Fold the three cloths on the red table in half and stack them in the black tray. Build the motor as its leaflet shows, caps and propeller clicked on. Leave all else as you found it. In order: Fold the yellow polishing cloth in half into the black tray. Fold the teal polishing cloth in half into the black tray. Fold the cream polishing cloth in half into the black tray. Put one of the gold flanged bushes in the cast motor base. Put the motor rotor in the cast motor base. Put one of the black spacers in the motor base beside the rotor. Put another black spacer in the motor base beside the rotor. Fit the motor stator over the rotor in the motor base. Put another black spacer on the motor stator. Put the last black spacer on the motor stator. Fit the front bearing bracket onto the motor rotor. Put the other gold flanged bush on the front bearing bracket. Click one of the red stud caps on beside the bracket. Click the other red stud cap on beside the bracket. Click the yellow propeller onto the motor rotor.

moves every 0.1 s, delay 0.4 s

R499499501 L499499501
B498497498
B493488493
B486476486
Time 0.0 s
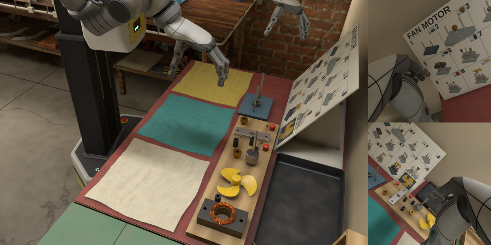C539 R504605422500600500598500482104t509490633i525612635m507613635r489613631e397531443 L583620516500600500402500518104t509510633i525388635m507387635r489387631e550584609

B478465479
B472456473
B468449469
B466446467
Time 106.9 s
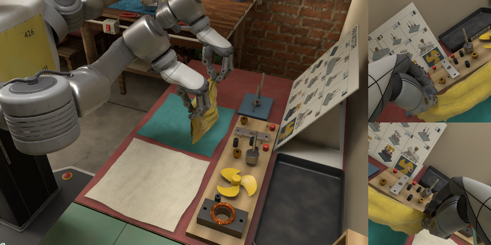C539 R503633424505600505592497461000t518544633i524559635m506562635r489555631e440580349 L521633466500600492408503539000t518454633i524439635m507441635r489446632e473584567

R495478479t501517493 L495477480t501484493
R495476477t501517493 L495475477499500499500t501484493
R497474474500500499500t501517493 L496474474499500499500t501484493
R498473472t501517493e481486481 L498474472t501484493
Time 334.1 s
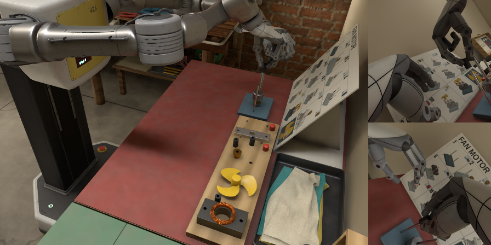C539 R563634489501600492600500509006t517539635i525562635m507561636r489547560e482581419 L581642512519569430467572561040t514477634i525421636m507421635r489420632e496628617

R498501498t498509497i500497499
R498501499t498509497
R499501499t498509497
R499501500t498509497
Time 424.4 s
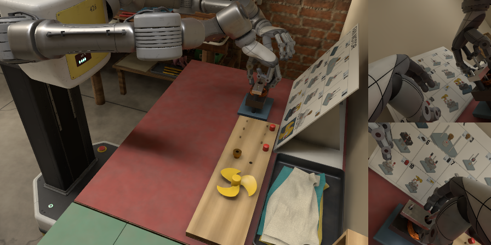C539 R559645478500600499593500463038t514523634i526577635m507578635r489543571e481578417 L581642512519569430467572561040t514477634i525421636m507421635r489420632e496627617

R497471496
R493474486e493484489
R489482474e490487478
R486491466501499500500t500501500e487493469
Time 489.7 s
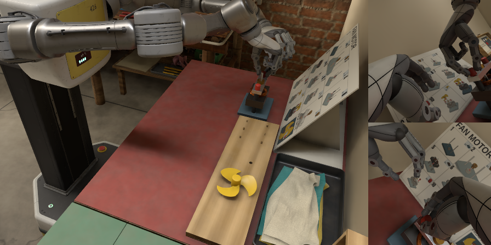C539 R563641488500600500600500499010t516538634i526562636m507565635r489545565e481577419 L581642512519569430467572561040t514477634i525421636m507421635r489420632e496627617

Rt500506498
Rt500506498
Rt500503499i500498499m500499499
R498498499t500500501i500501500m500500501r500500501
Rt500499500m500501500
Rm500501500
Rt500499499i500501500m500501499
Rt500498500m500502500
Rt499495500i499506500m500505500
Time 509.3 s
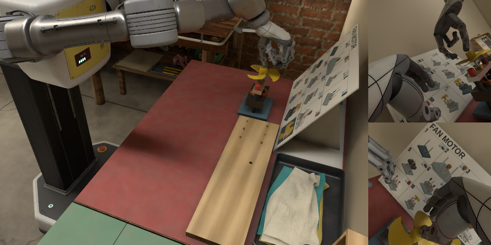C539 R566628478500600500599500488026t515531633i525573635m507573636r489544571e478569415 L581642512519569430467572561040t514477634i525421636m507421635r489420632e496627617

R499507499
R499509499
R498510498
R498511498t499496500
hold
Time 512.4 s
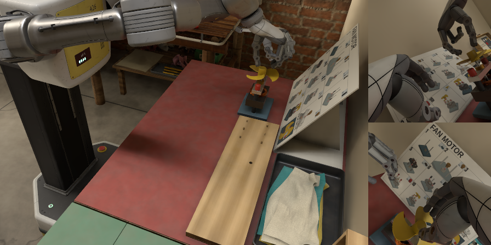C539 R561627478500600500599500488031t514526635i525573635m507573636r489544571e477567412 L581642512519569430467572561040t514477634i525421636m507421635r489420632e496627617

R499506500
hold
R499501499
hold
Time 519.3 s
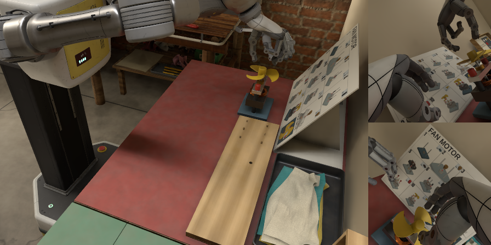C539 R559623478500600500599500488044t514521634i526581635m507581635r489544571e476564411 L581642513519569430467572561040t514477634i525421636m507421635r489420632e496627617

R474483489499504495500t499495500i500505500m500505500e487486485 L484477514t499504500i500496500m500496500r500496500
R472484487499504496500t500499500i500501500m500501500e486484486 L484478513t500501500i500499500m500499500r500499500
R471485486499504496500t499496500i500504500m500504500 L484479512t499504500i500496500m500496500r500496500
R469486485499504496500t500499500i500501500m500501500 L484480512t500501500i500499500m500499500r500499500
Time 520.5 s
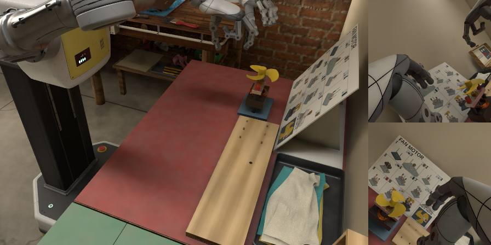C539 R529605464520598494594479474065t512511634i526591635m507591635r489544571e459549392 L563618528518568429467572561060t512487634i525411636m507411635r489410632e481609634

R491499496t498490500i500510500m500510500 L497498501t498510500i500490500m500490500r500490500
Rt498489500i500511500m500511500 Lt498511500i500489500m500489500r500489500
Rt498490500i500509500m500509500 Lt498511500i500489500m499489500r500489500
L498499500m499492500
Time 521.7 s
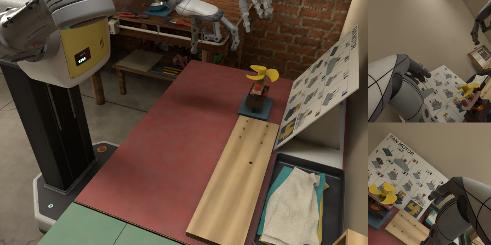C539 R517604458524597492592474470099t509493634i526608636m507608635r489544571e451546385 L559615531518569429467572561099t509506634i525392636m506391636r488391632e476605637

hold
hold
hold
hold
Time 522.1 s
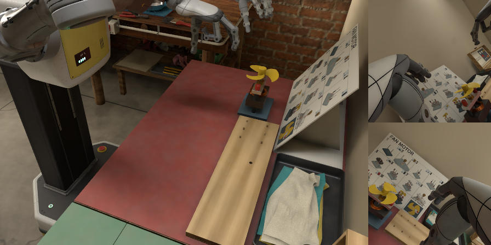C539 R517604458524597492592474470099t509493634i526608636m507608635r489544571e451546385 L559615531518569429467572561099t509507634i525392636m506391636r488391632e476605637

hold
hold
hold
hold
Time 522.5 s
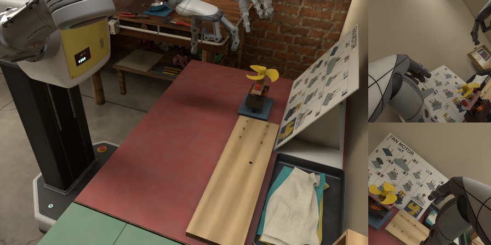C539 R517604458524597492592474470099t509493634i526608636m507608635r489544571e451546385 L559615531518569429467572561099t509507634i525392636m506391636r488391632e476605637

done
